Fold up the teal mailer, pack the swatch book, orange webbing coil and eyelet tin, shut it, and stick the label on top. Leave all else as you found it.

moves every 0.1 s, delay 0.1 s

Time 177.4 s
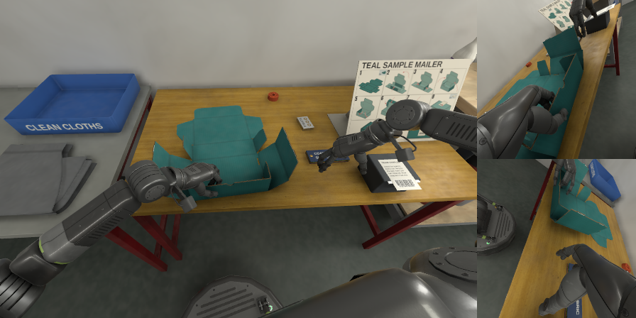C552 R582623340519598494405519525096t515490623i524605624m506606625r490540566l479539560e630552274 L482636325519598503437515423000t533452619i525443621m505460610r488395622l472397603e399606255 E483548

R461471527498493508500t500516501i500489501m500488500 L500509497500501501500
R462471526498493508500t500511500i500488500m500488500 L500508496502501502500
R462472526499493508500t499509500i500491500m500488500e478525536
R463473527499493508500t499511500i500490500m500488500e474521537 L500508496500500501500
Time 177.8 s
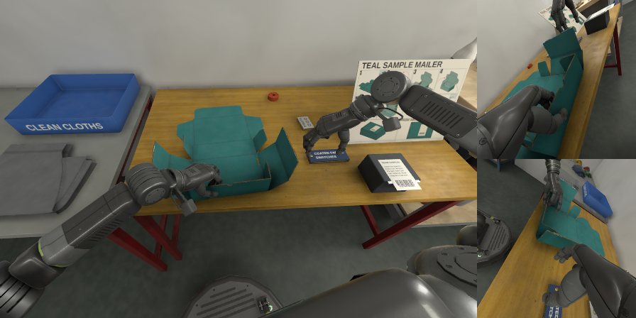C552 R565611351507600493401508514069t515507625i524591626m506591625r490540566l479539560e623565287 L483636324519598506437517424000t533452618i525443621m505460610r488395622l472397603e399607254 E483548

R462478527499492508500t500513500i500489500m500488500
R460486528499492509500i500490500m500488500 L500508497
R459497528498492509500t500502500i500490500m500495500
R460505528498492509500t500502500i500495500m500495500
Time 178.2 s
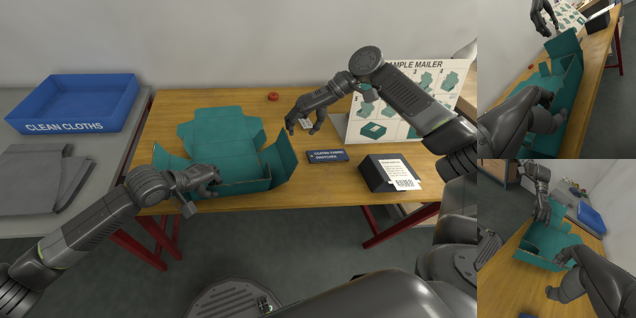C552 R546606365493599490400493500043t515518625i524576626m506577626r490540566l479539560e609574304 L483636324519598507438518424000t533452618i525443621m505460610r488395622l472397603e399607253 E483548

R460510528499492509500t500499500i500499500m500499500
R460512528499493508500t501508499i499496499m500494499r500501499l500500499
R462514526499493508500t500502500i500498500m500498500r500501500l501500500
R467516523500494507500t500506499i500495499m500497499r500500499l500500499
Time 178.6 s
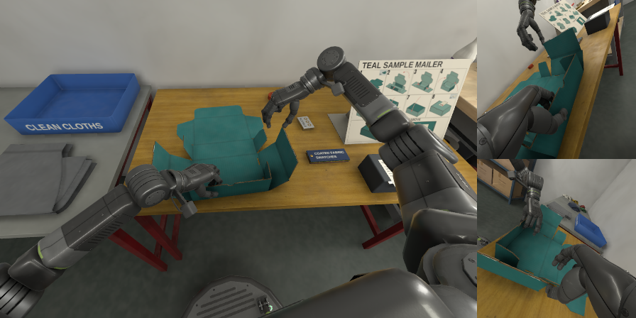C552 R529611376481597487403480489035t515522624i524573625m506572625r490541566l479539559e588578316 L483636324519598507437518424000t533452618i525443621m505460610r488395622l472397603e399607253 E483548

R479522515500496504500t500498500i501500500m500501500r500500501l501500500
R491528507t500498500i500501500
R498530502501500501500l500500501
R500529500
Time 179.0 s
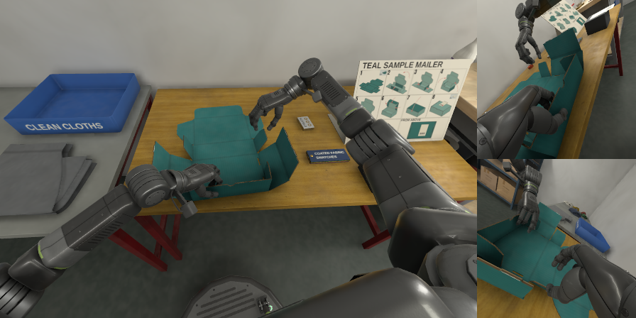C552 R525622379479597486403477487037t515521624i524573625m506573625r490540566l479539560e578581320 L483636324519598507437518424000t533452618i525443621m505460610r488395622l472397603e399607253 E483548

R500525499
R501519499
R501516499e498502500
R500514499e498501502
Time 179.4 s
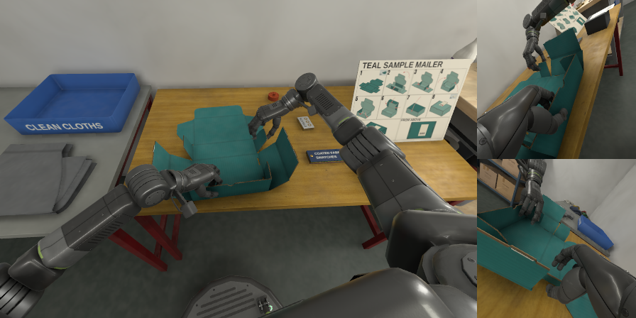C552 R525632379479597486404477487037t515521624i524573625m506573625r490540567l478539560e576584319 L483636324519598507437518424000t533452618i525443621m505460610r488395622l472397603e399607253 E483548

R500508500e498501501
Re498502500
hold
hold
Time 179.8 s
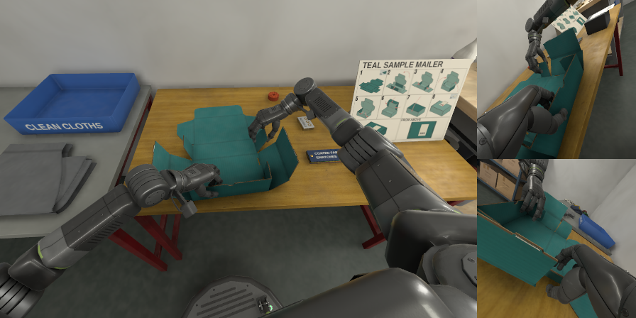C552 R525634379479597487404477487037t515521624i524573625m506573625r490540567l478539560e575585319 L483636324519598507437518424000t533452618i525443621m505460610r488395622l472397603e399607253 E483548

hold
hold
hold
R501498499
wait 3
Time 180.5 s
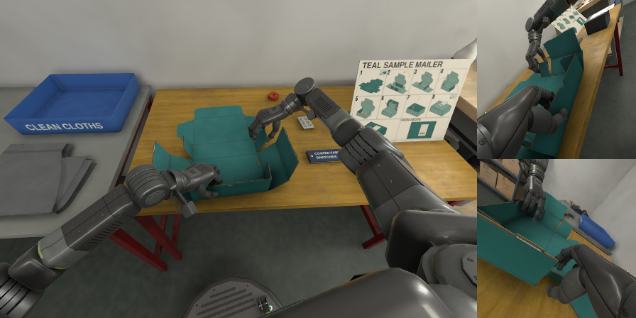C552 R526634379479597487403477487037t515521624i524573625m506573625r490540567l478539560e576585319 L483636324519598507437518424000t533452618i525443621m505460610r488395622l472397603e399607253 E483548

Rt500505500i500495500m500496500
hold
Rt500505500i500495500m500495500
Rt500504500i500495500m500496500
Rt500504500i500495500m500496500
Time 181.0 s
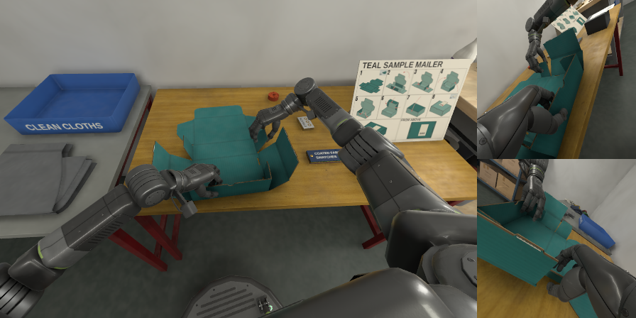C552 R525634379479597487404477487027t515526624i524568625m506568625r490540567l478539560e576585319 L483636324519598507437518424000t533452618i525443621m505460610r488395622l472397603e399607253 E483548

Rt500504500i500495500m500496500
Rt500504500i500495500m500496500
Rt500504500i500495500m500496500
Rt499504500i500495500m500495500
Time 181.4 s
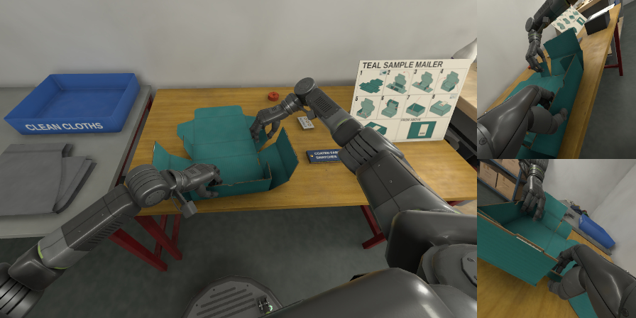C552 R525634379479597487404477487015t516532624i524561626m506562625r490540567l478539560e576585319 L483636324519598507437518424000t533452618i525443621m505460610r488395622l472397603e399607253 E483548

Rt499504500i500495500m500495500
Rt500504500i500494500m500495500
Rt500505500i500494500m500495500
R500499500t500505500i500494500m500495500
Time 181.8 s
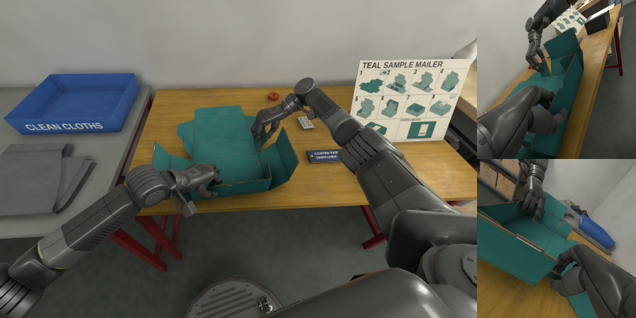C552 R525634379479597487404477487003t515537624i524554626m506556625r490540567l478539560e576585319 L483636324519598507437518424000t533452618i525443621m505460610r488395622l472397603e399607253 E483548

Rt500505500m500495500
Rt501507498i499495498m500498499r500500499l501500499
Rt502522491i497489495m499492495r500500497l501500498
Rt504534482i495482491m499486491l501500497
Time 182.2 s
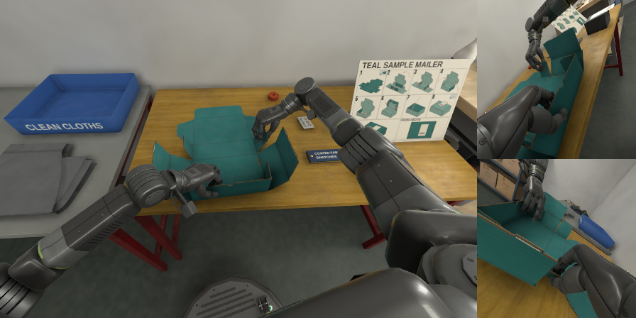C552 R525633379479597487404477487000t515538625i524552626m506554625r490540566l479539560e575585319 L483636324519598507437518424000t533452618i525443621m505460610r488395622l472397603e399607253 E483548

Rt505536479i494480490m498484490r500500497
Rt505536480i494479490m501483490r500500497l501500497
Ri496478489r500500497
Rr500500497l500500498
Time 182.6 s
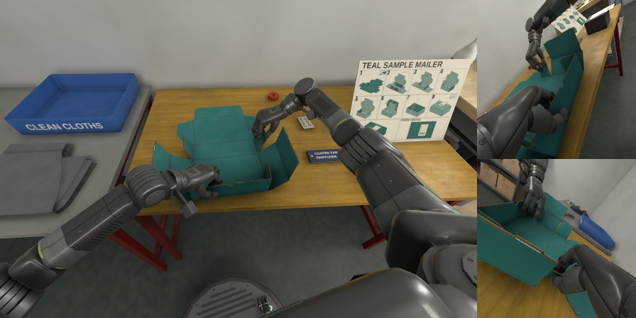C552 R525633379479597487404477487000t515540624i524552626m506553624r490540562l479539556e575585319 L483636324519598507437518424000t533452618i525443621m505460610r488395622l472397603e399607253 E483548

Rr500500497l500500498
hold
Rr500501497l500501498
hold
R500499498504500498500
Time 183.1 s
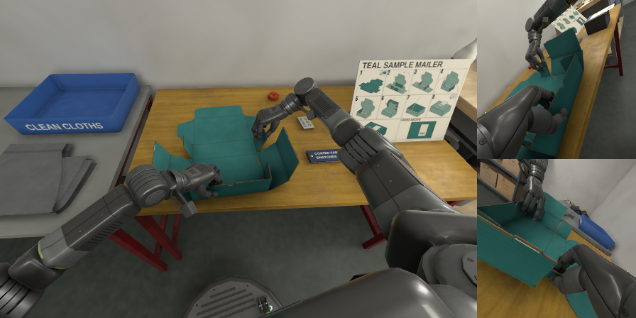C552 R525633379478597486404477487000t515540624i524552626m505553624r490541558l478540553e575585319 L483636324519598507437518424000t533452618i525443621m505460610r488395622l472397603e399607253 E483548

R498496494511500495500r500501499l500501499
R497494490516500494500 L500509497
R497494488517500494500
R497495487517500495500r499501499l500501499
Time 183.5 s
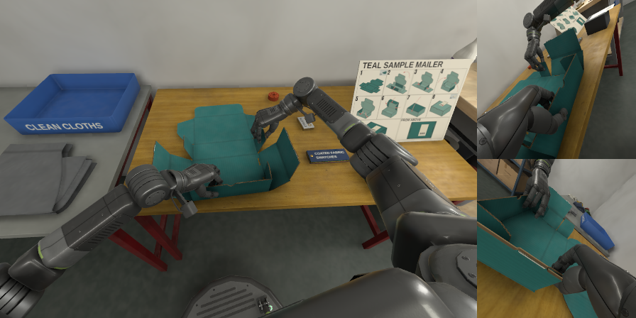C552 R524632377485599503402486484000t515540624i523552626m505552625r490542557l478541552e587587313 L483636324520598507437518424000t533452618i525443621m505460610r488395622l472397603e399607253 E483548

R497495488518501495500
R497496488518502495500
R496497487518502496500
R496499486517502496500e523496485
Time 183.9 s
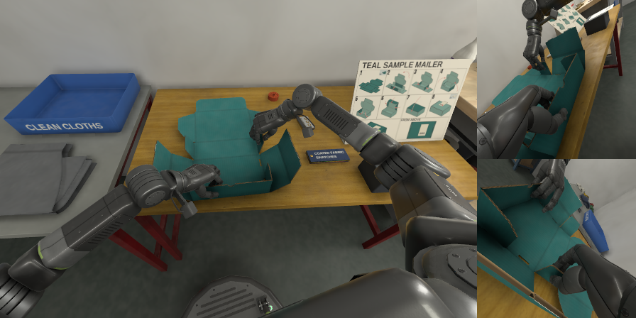C552 R523631374493596529401498484000t515540624i523552626m505552624r489542556l478542551e598587306 L483636324520598507437518424000t532451618i525443621m505460610r488395622l472397603e399607253 E483548

R496500486517502496500
R497500487518502497500 Lm500501500
R497501486518502498500 Lm500502499
R498502486518502499500 Lm500503499
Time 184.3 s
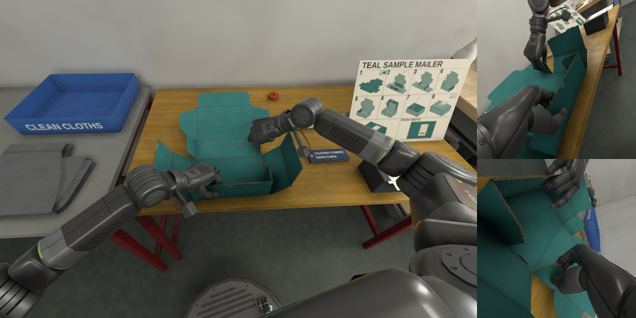C552 R523630370500585552401507489000t514540624i523552626m505552625r489542556l478542551e606586300 L483636324520598507437518425000t533451618i525443621m505459610r488395622l472397603e399607253 E483548

R499504486518501501500
R500504486518500503500 Lm501504499
R501505486518499503500 L499508499
R501507486516498503500
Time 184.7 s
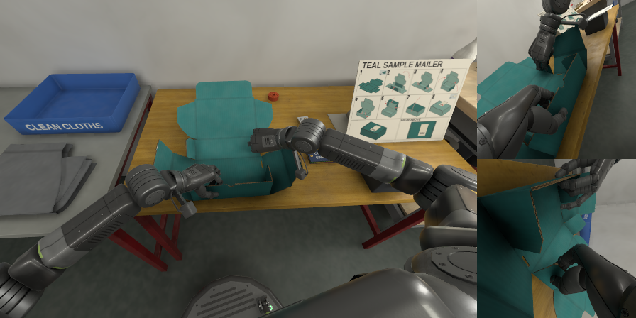C552 R523630366499568573401507493000t514540624i523552626m505552625r489542556l478542551e612589292 L483636324519598507437518425000t533451618i525443621m505460611r488395622l472397603e399607254 E483548

R502509485513498503500
R502511484507497503500
R503514483500495503500
R503516485496494503500
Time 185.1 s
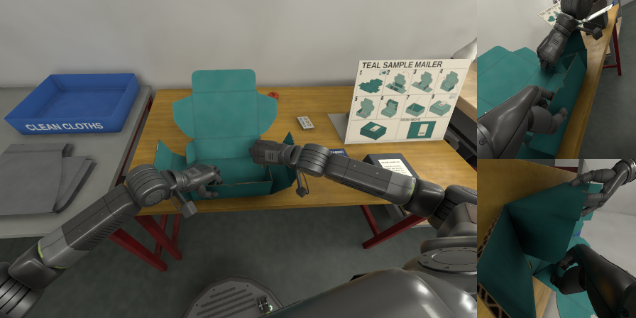C552 R523631361493555583401503490000t513540624i523552626m505552624r489542556l478542551e616590285 L483636324519598507437518425000t533451618i525443621m505460611r488395622l472397603e399607254 E483548

R503517487494496501500m500485492r500501500
R502515492494498500500
hold
R500510498496500499500i494477488m500486492
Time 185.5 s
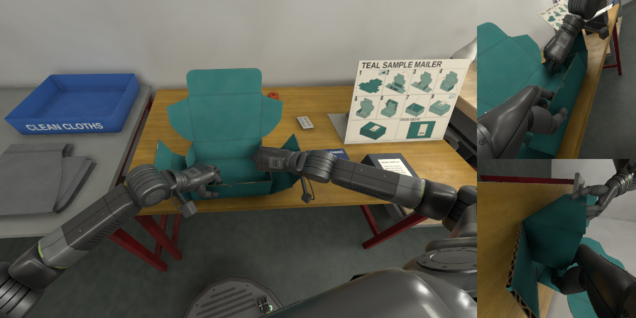C552 R524634357487557581401500484000t511540624i523553626m505552624r490543556l478542551e618588285 L483636324519598507437518425000t533451618i525443621m505459611r488395622l472397603e399607254 E483548

hold
hold
Rt510536480i493476488
R500512498499500499500
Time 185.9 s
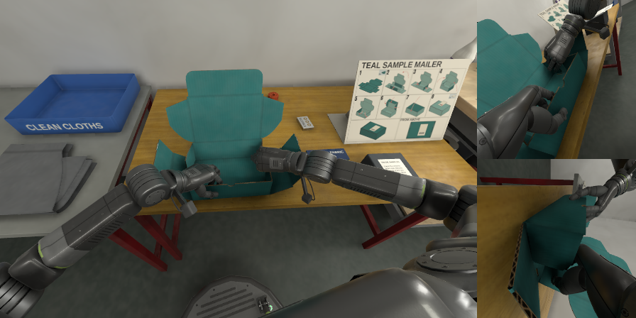C552 R524634357487558581401500485000t511540624i524552626m504551624r490543556l478542551e618588284 L483636324519598507437518425000t533451618i525443621m505459611r488395622l472397603e399607254 E483548

R500516494503500499500
R500518493504500499500
Rt509536480i494479489m500485491
hold
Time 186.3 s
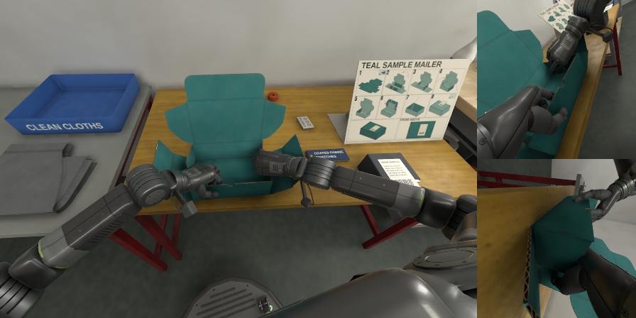C552 R524635356487552584401500485000t511540624i524552626m504551624r490543556l478542551e618591281 L483636324519598507437518425000t533451618i525443621m505459611r488395622l472397603e399607254 E483548

hold
hold
hold
R501513497498499499500
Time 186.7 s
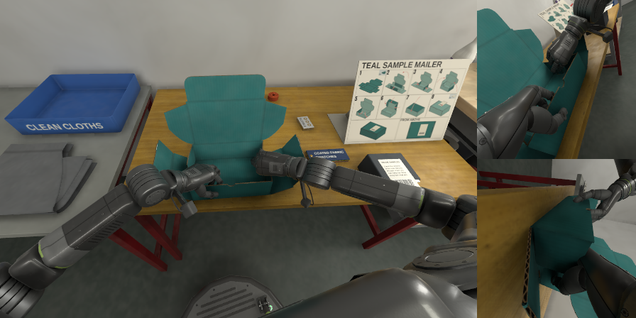C552 R524635356487553584401500485000t512540624i524553626m507551624r490543556l478542551e618591281 L483636324519598507437518425000t533451618i525443621m505459611r488395622l472397603e399607254 E483548

R501513496497499499500
R502512496496500499500
R502511496496500499500
hold
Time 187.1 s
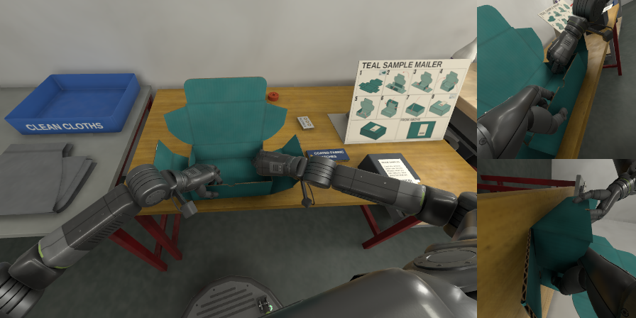C552 R524636355488557581401500485000t512540624i524553626m507551624r490543556l478542551e618589282 L483636324519598507437518425000t533451618i525443621m505460611r488395622l472397603e399607254 E483548

R501510497498499499500
hold
hold
L499506499t496484491i497511495m500500498
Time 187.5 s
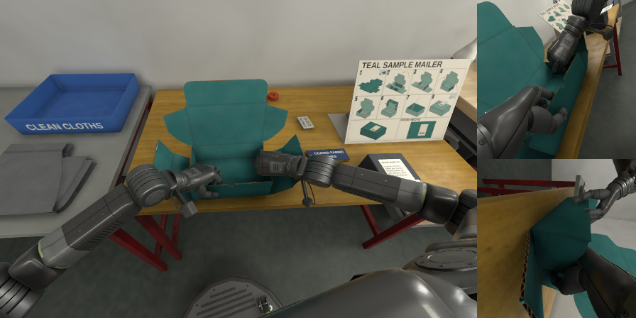C552 R524636355488558581401500485000t512540624i524553626m507551624r490543556l478542551e618589283 L483636324519598507437518425000t533451618i525443621m505460611r488395622l472397603e399607254 E483548

L499504499t497494498i499504499m500500499
L499502500t500501500i500499500m500499500
L499500500499500501500t499502500r500499500l500499499
Lt499502500i501499500m500498501l500498499
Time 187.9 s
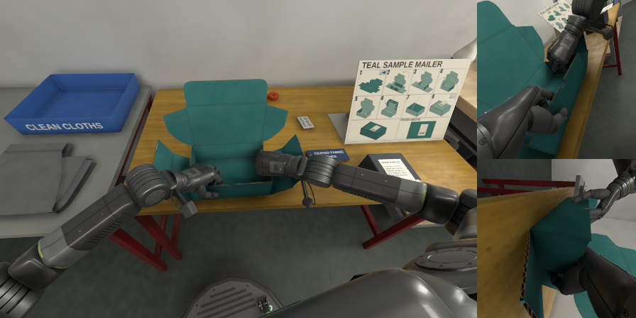C552 R524636355488558581401500485000t512540624i524552626m507551624r490543556l478542551e618588282 L483636324519598506437517424000t534452618i525441621m505459611r488395622l472397603e399607254 E483548

L499498500t499502500i501498500m500497501
L499489500t495510503i501492502m499489505
L500478500t488519506i499487503m499484509r500499500
L500473500t484521505i497487503m499482509
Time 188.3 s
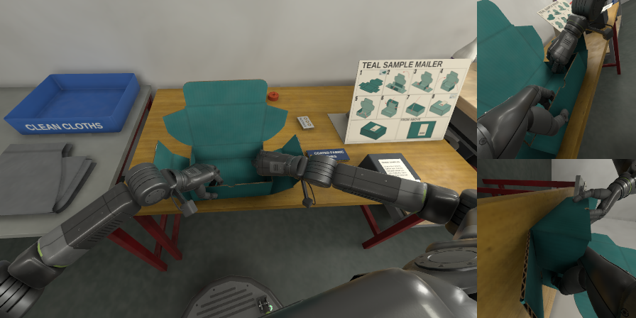C552 R524636354488558580401500485000t512540624i524552626m507551624r490543556l478542551e618588282 L483633323518598506437516424001t531460620i526436623m505451615r488394622l472396602e398605256 E483548

L499472500t488513503i497494502m499485507
L498464499t493505501i496500501m500490504l500501500
L495456497t497501501m500494503l500502501
L482460495499503503500i498503500r500502500l500502501
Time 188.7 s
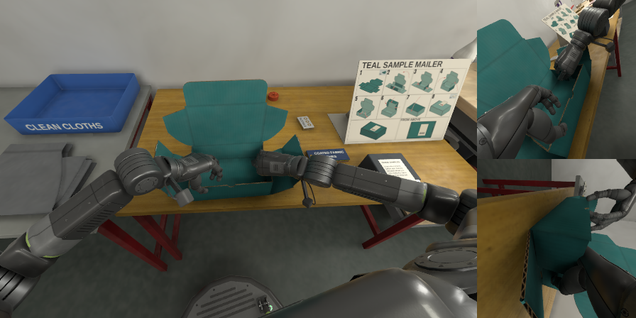C552 R524636354488558580401500485000t512540624i524552626m507551624r490543556l478542551e618588282 L482616323518598506437516424031t516476624i521428625m504432624r488393622l472397603e397599260 E483548

L466469494498505506500m500498501r500503500l500502501
L454478493498506507500t499501500r500504500l501503502
L449483492498507508500r500504500l500503502
L448487493498508508500r500504500l500504502
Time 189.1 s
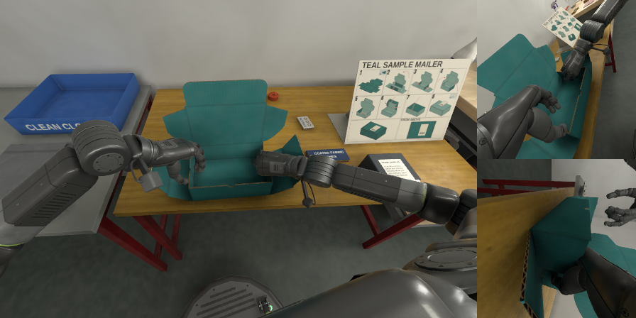C552 R524636354488558580401500485000t512540624i524552626m507551624r490543556l478542551e618588282 L464606320508600503429508430032t515477625i521430625m504430625r488398622l472400605e386588257 E483548

L449489496499509506500r500504500
L453494502501512501500r500504500l500503501
L459500507502515496500r500504500l500503501
L465504512503516493500r500504500l500504502
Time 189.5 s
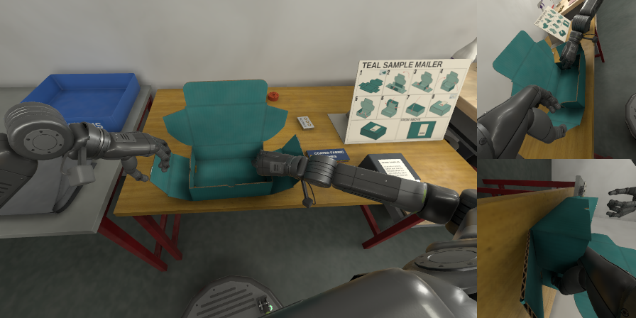C552 R524636355488558580401500485000t512540624i524552626m507551624r490543556l478542551e619588283 L444603320506600502418507444032t515477624i521430625m504430625r488403622l472405606e379584248 E483548

L471506514504516491500r500504500l500504502
L474507514504516491500r500505500l501504502
L475507514504516491500r500505500l501504501
L474507514504516491500r500504500l500502501
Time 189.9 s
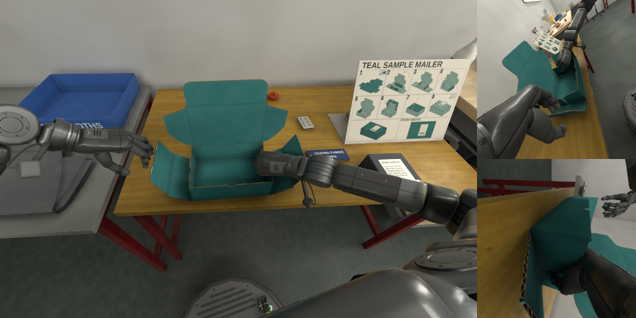C552 R524636355488558580401500485000t512540624i524552626m507551624r490543556l478542551e619588282 L434605325519598505409520462032t515477624i521430625m504430625r488408622l473409609e380586248 E483548

L474508514504516491500r500504500
L474507514504516491500r500504500l499502500
L476507513504515492500r500505500l500505500
L485504509503510495500r500505500l500504500
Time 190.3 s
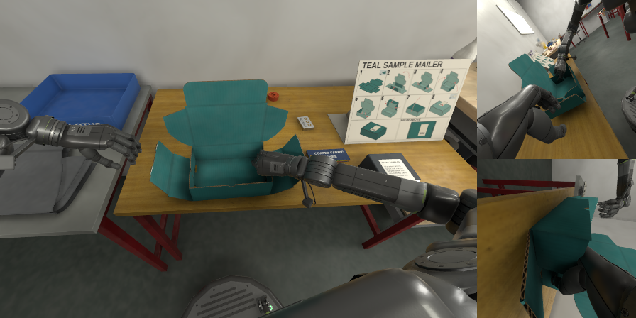C552 R524636354488558580401500485000t512540624i524552626m507551624r490543556l478542551e619588282 L422608332536593504407536489032t515477624i521430625m504430625r488414622l473417611e385587256 E483548

Lr500504500l500502499
Lr500504500l499501499
Lr500504500l499500498
Lr500504500l500503498
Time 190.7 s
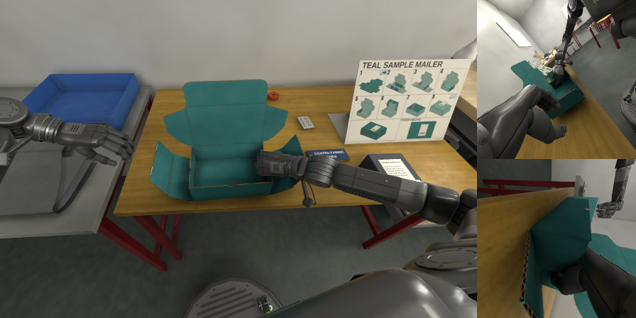C552 R524636354488558580401500485000t512540624i524552626m507551624r490543556l478542551e619588282 L421609333537593504408538492032t515477624i521430625m504430625r488419622l474422612e386586258 E483548

Lt500504501i500495502m500497501r500504499
Lt500514502i501483503m500488502r500515494l501507499
Lt500526501i502476501m501476502r501533476l504526489
Lt500529498i503473497m502471500r502534458l506536470
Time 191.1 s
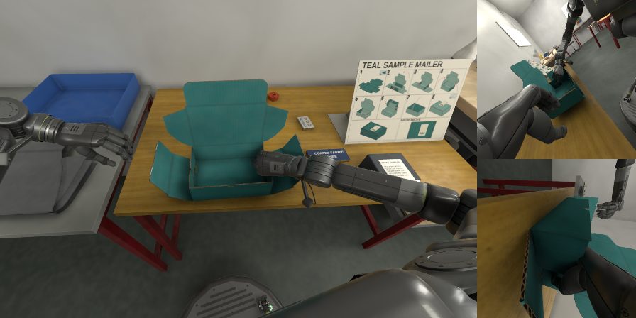C552 R524636354488558580401500485000t512540624i524552626m507551624r490543556l478542551e619588282 L421609333537593504408537492062t515492627i522413628m504417628r489440613l475436608e386586258 E483548

Lt500521496i502481496m502477498r501520455l503527455
Ll501508466
Lr500499488l500499482
Lr500499496
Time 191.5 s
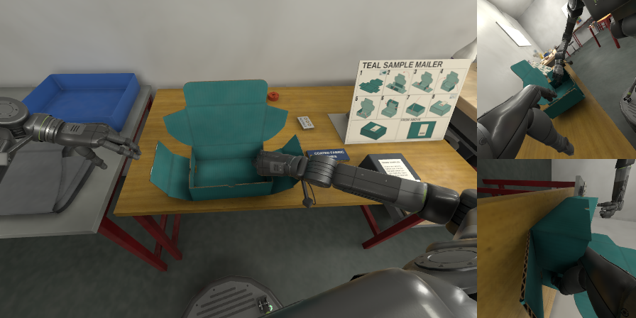C552 R524636354488558580401500485000t512540624i524552626m507551624r490543556l478542551e619588282 L421609333537593504408537492096t515512623i524394624m506395626r490460569l478461564e386586258 E483548

hold
Ll500500498
hold
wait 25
L504514500t500491502i500507502m500503500
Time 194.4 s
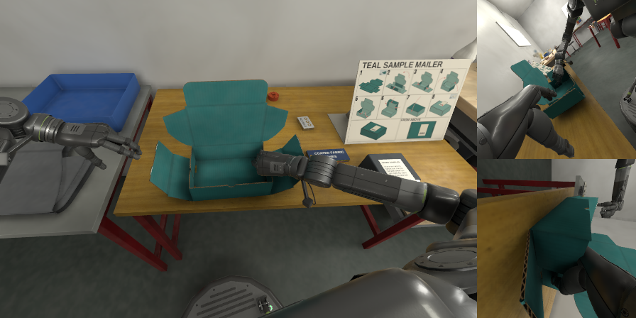C552 R524636354488558580401500485000t512540624i524552626m507551624r490543556l478542551e619588282 L421609333537593504408537492096t515513623i524394624m506394626r490460566l478461560e386586258 E483548

L509529500500499500500t500486502i500512502m500508500
L511536500t500484501i500514501m500511500
L512530501500500499500t500489500i500510500m500511500e506511498
L519518502500500497500t500490499i500508499m500511499
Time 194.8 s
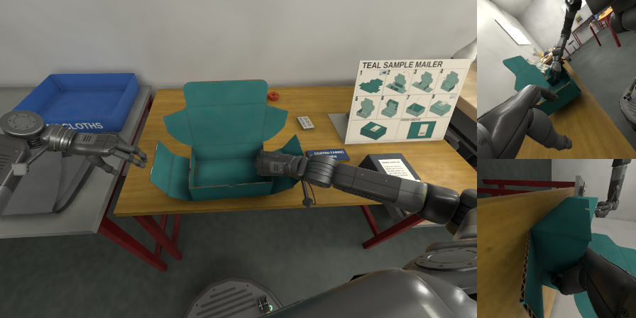C552 R524636354488558580401500485000t512540624i524552626m507551624r490543556l478542551e619588282 L425620333537593504408537491076t515497625i524408626m506404626r490460566l478461560e389592257 E483548

L525503503501500495500t500494500i500508500m500512500
L527492503501500495500t500493500i500501500m500502500
L526485502501500495500t501481498i499506500m500506499r500500498l501500498
L527485502500500496500t502470495i499512499m500511498r500500497
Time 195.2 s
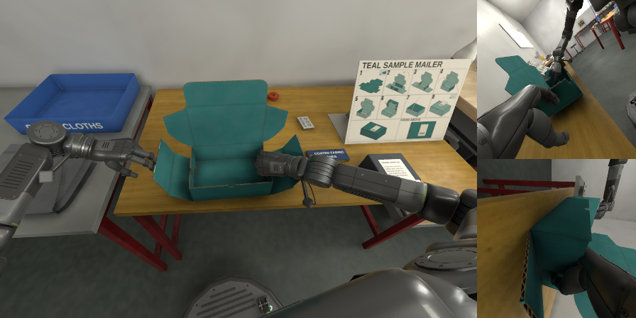C552 R524636354488558580401500485000t512540624i524552626m507551624r490543556l478542551e619588282 L437620334544590505411544492054t515484624i523415626m506415625r490460566l478461559e391595258 E483548

L528487503500500496500t502474494i499515498m500514497r500500497l501499497
L528490503500500495500t499516502i501497500m500498501r500500502l500500502
L530492503501500495500m500492502r500500502l500500502
L530496503501500495500m500490502r500500502e508506504
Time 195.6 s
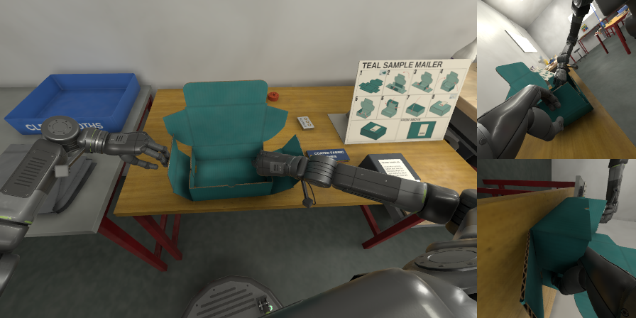C552 R524636354488558580401500485000t512540624i524552626m507551624r490543556l478542551e619588282 L449616335550587505414550492045t515481624i524420625m506420625r490460565l479461559e395598260 E483548

L530497503501500495500
L526500503500500495500
L525503502500500496500m500501500
L521506502500499500500
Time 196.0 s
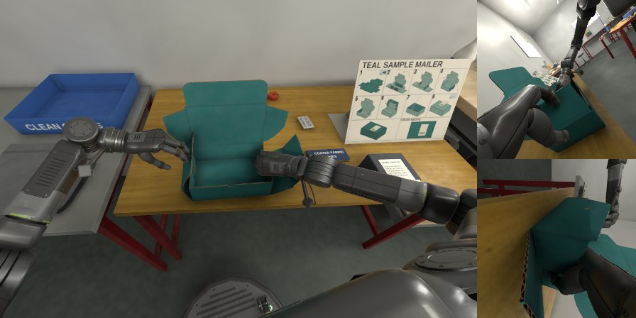C552 R524636354488558580401500485000t512540624i524552626m507551624r490543556l478542551e619588282 L460615336555583505417555492056t515489625i524418625m506416625r490460566l478461559e399600262 E483548

L518508501500500505500
L515510501500500509500
L514511501501500511500
L512514501503499514500
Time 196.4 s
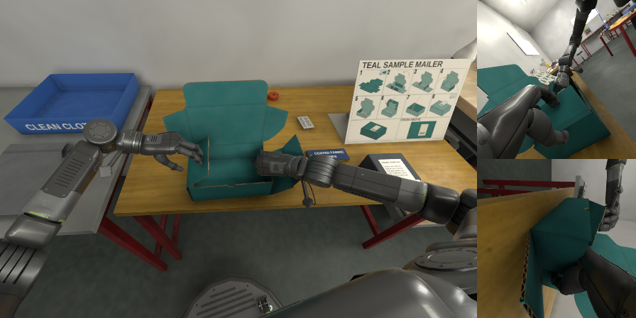C552 R524636354488558580401500485000t512540624i524552626m507551624r490543556l478542551e619588282 L468619337548588505413548492057t515489625i524418625m506417625r490460566l478461559e401600264 E483548

L510516501505499517500m500501500
L508513501506499517500
L506510500505498518500
L504509500505498518500
